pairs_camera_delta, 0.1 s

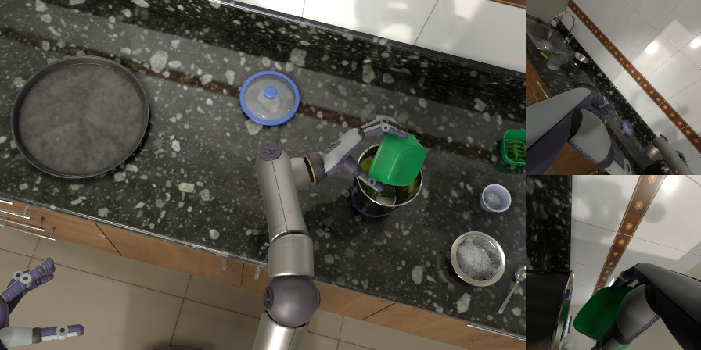R 269 -34 1276, 93 31 18, 33 -93 -13, 105, tips 17 -14 135, 27 96 139, 6 120 137, -17 111 134. L -332 202 970, 83 -32 46, 53 72 -44, 106, tips 17 12 136, 28 -115 137, 6 -116 138, -18 -116 134. Camera 1432, 5 -34 -94

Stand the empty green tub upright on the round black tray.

R: position x=-19 y=-6 z=-2 rotation rx=+0.6 ry=-0.9 rz=+0.3 grip=-16 thumb thumb_x=-2 thumb_y=+14 thumb_z=+3 index index_x=+0 index_y=+0 index_z=+0 middle middle_x=+0 middle_y=-12 middle_z=+1 ring ring_x=+1 ring_y=-6 ring_z=+1 | L: position x=+0 y=+0 z=+0
